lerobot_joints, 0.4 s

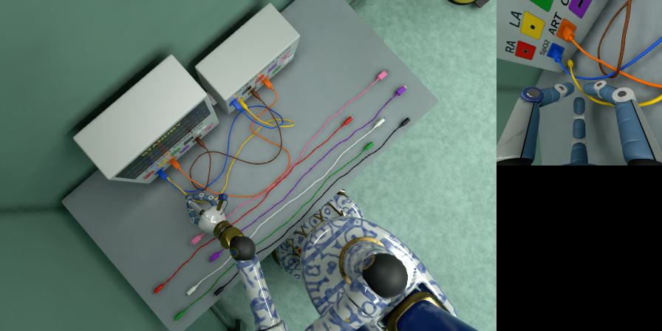R joints -100 99 -79 121 148 39 125, 562 279 54, 85 14 -50, -50 -7 -86, 17, tips 0 -17 145, 14 8 144, -14 8 144. Torso joints 562. Base. Camera 454 125 1274, 6 -5 -100, -66 -75 0
{"j1.pos": -100.3, "j2.pos": 98.7, "j3.pos": -79.2, "j4.pos": 121.1, "j5.pos": 148.5, "j6.pos": 39.0, "j7.pos": 125.1, "grip.pos": 12, "thumb_x.pos": 0.0, "thumb_y.pos": -17.2, "thumb_z.pos": 145.0, "index_x.pos": 13.8, "index_y.pos": 7.8, "index_z.pos": 144.5, "middle_x.pos": -13.9, "middle_y.pos": 8.0, "middle_z.pos": 144.3, "t1.pos": 562.0, "forward.pos": 0.0, "left.pos": 0.0, "turn_left.pos": 0.0}

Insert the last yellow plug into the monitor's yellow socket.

{"j1.pos": -100.2, "j2.pos": 99.9, "j3.pos": -78.2, "j4.pos": 120.5, "j5.pos": 150.1, "j6.pos": 38.5, "j7.pos": 125.0, "grip.pos": 16, "thumb_x.pos": 0.0, "thumb_y.pos": -19.9, "thumb_z.pos": 146.9, "index_x.pos": 16.8, "index_y.pos": 9.8, "index_z.pos": 146.5, "middle_x.pos": -16.9, "middle_y.pos": 10.0, "middle_z.pos": 146.3, "t1.pos": 562.0, "forward.pos": 0.0, "left.pos": 0.0, "turn_left.pos": 0.0}
